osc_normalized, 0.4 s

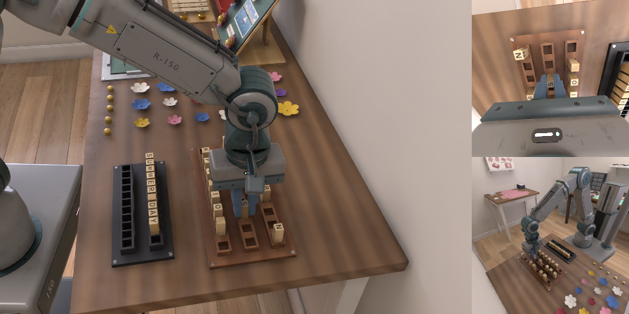R 520 -1 43, 1 0 -100, -98 -19 0, 13. Camera 495 -490 611, 1 73 -68, 100 1 3

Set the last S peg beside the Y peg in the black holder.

[-0.011, -0.001, 0.215, 0.000, 0.000, 0.000, 1.00]
